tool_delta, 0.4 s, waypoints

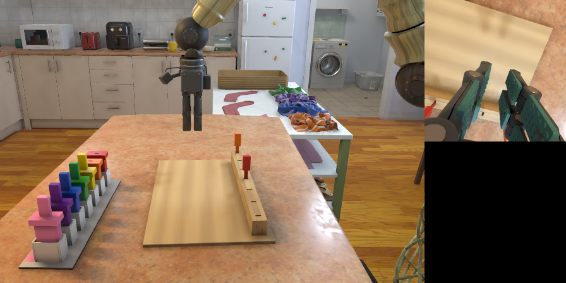R -52 292 966, 0 100 0, -4 0 100, 23. Base. Camera 454, 0 34 94, 100 -1 0

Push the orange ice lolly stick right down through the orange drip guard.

R382567528500499498500
